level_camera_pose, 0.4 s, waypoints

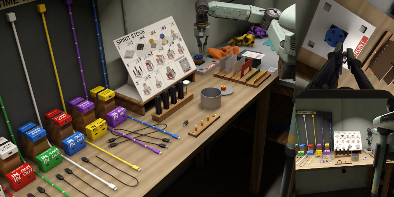R 250 721 1808, 4 99 16, 98 0 -21, 8. Base. Camera 1703, -4 49 87, 100 8 0
R562680702504599516598500479008 B500500500

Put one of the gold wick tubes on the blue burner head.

R562684712505598516595500470005
